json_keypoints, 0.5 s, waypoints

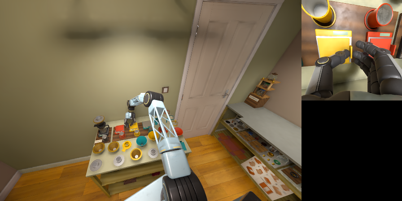R 867 11 65, -15 25 -96, 28 94 20, 6, tips 0 -17 174, 30 20 178, 0 12 173, -30 19 178. Base. Camera 18 163 1000, 73 -38 -58, -46 -89 0
{"arm": {"points": [884.4, -18.7, 179.6, 863.2, -0.9, 62.1, 870.6, 23.7, 67.4], "thumb": [0.0, -17.2, 173.5], "index": [30.3, 19.6, 178.3], "middle": [0.0, 12.3, 173.2], "ring": [-30.3, 19.0, 177.9]}, "base": [0.0, 0.0, 0.000]}

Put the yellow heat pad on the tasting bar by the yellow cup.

{"arm": {"points": [884.5, -18.7, 179.7, 860.9, -8.8, 60.5, 873.0, 31.6, 69.2], "thumb": [0.0, -27.2, 175.0], "index": [30.3, 19.5, 178.4], "middle": [0.0, 20.4, 176.4], "ring": [-30.3, 19.6, 178.1]}, "base": [0.1, 0.0, 0.000]}
